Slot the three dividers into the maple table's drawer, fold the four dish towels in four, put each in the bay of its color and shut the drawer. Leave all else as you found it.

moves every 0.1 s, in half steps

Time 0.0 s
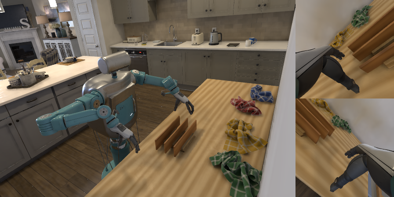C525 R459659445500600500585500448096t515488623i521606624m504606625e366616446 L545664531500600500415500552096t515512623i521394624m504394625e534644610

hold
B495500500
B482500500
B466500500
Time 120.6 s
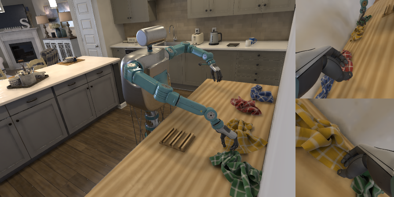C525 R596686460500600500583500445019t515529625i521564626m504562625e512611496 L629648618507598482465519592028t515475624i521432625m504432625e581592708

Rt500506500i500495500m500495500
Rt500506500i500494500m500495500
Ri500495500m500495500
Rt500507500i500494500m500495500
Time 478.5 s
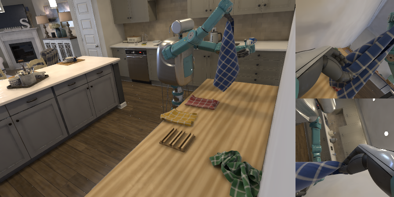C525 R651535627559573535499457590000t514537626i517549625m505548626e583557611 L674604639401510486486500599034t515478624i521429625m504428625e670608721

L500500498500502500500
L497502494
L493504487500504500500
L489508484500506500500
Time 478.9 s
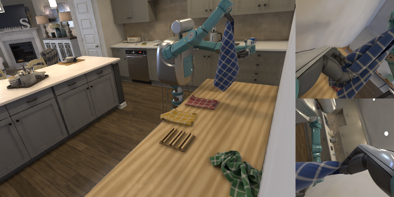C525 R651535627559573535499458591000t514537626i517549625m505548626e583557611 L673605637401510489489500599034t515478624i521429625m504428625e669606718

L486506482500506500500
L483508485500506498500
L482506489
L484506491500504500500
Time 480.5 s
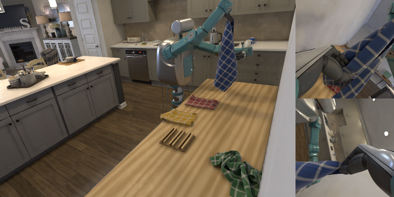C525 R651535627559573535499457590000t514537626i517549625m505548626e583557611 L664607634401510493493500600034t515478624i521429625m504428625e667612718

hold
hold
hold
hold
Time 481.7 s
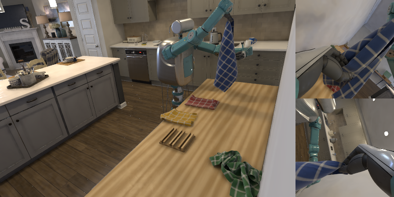C525 R651535627559573535499457590000t514537626i517549625m505548626e583557611 L663607634401510493493500600029t515476624i521431625m504431625e667612719

L493500505t500496500i500505500m500505500e508508519
L495500505i500505500m500505500
L496498503t500497500i500505500m500505500
Lt500497500i500505500m500505500
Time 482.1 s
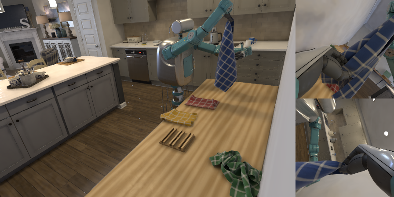C525 R651535627559573535499457590000t514537626i517549625m505548626e583557611 L662607635401510493493500600020t516472624i521437625m504437625e668614721

Lt499497500i500505500m500505500
Lt499496500i500505500m500505500
Lt500496500i500505500m500505500
Lt500496500i500505500m500505500
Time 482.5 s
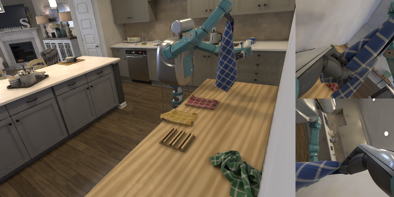C525 R651535627559573535499457590000t514537626i517549625m505548626e583557611 L662607635401510493493500600010t515468624i521443625m504443625e668614721

Lt500496500i500505500m500505500
Lt500496500i500506500m500505500
Lt500496500i500506499m500505500
Lt500496500i500506498m500505500
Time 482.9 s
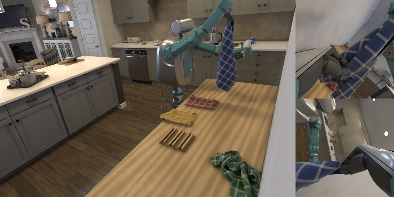C525 R651535627559573535499457590000t514537626i517549625m505548626e583557611 L662607635401510493493500600000t515464624i521449626m504449626e668614721

Lt500495500m500505500
Lt500494500
Lt500497499i499501500m500502499
Lt501489496i499506498m500505497
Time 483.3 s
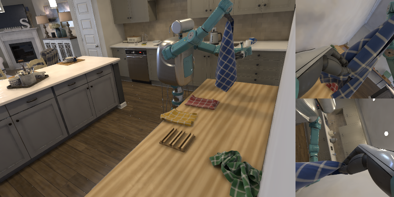C525 R651535627559573535499457590000t514537626i517549625m505548626e583557611 L662607635401510493493500600000t515463626i522450625m504452627e668614721

Lt502481493i498512496m501507496
Lt502475490i498515493m501509495
hold
hold
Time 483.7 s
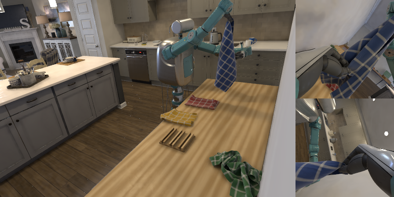C525 R651535627559573535499457590000t514537626i517549625m505548626e583557611 L662607635401510493493500600000t516462625i522451625m505453626e668614721

Li497514494
hold
hold
hold
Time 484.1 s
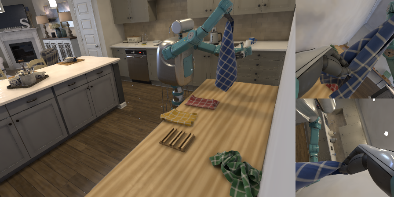C525 R651535627559573535499457590000t514537626i517549625m505548626e583557611 L662607635401510493493500600000t515462625i520451625m505453626e668614721

hold
hold
hold
hold
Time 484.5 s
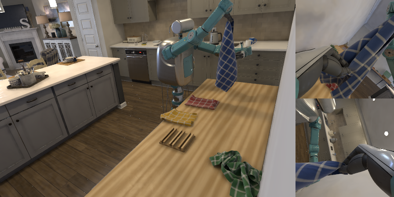C525 R651535627559573535499457590000t514537626i517549625m505548626e583557611 L662607635401510493493500600000t515462625i520451625m505453626e668614721

hold
hold
hold
hold
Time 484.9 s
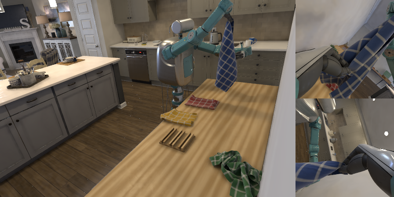C525 R651535627559573535499457590000t514537626i517549625m505548626e583557611 L662607635401510493493500600000t515462625i520451625m505453626e668614721

hold
hold
hold
hold
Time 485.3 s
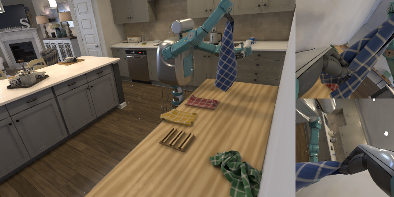C525 R651535627559573535499457590000t514537626i517549625m505548626e583557611 L662607635401510493493500600000t515462625i520451625m505453626e668614721

hold
R500500498 L503496504501498496500
R501502494498500498500 L508490509500494490500
R502506489497502496500 L517482515501490482500
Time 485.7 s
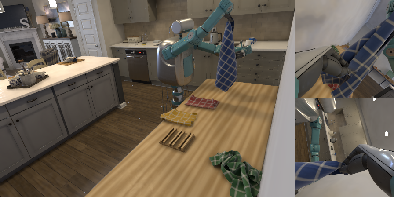C525 R651535626559573534498458591000t514537626i517549625m505548626e583557611 L663606636402515490490501599000t515462625i520451625m505453626e670614723

R504510487495504495500 L524474520501486475500
R503512483495506495500 L527468523501484473500
R503512481495506495500 L527468525503484471500
R503512481497506493500 L527470525502482469500
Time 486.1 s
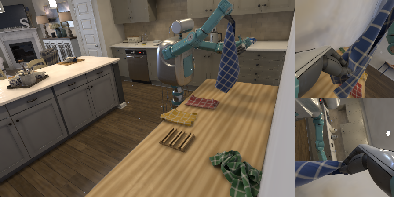C525 R652538622564571529501462592000t514537626i517549625m505548626e582560608 L669600641409535479479502598000t515462625i520451625m505453625e675610732

R503510483497504493500 L529468523502482469500
R503510481495504493500 L527470523503484471500
R503508483495506493500 L527470523501484471500
R503508483495506495500 L525470524500484469500
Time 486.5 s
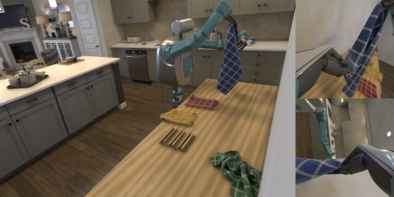C525 R653540618569569524502465594000t514537626i517549625m505548626e580564605 L676595645422554469467508594000t515463625i520451625m505454625e679604741

R503508483495506495500 L525470522502484469500
R505510483495504493500 L525470522502482469500
R505510485497504493500 L524472520503482471500
R505510485497506494500e487512486 L524470520503484471500
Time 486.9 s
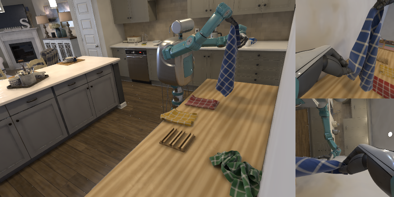C525 R654541614572566519504468594000t514537626i517549625m505548626e579566602 L682589649441570461458515590000t515463625i520451625m505454625e681597749

R505512485495506495500 L522470520502484469500
R506512487495506493500 L522470518502484469500
R506512489495506493500 L522468518500482469500
R508514488495504493500 L521468516500482469500e501464526
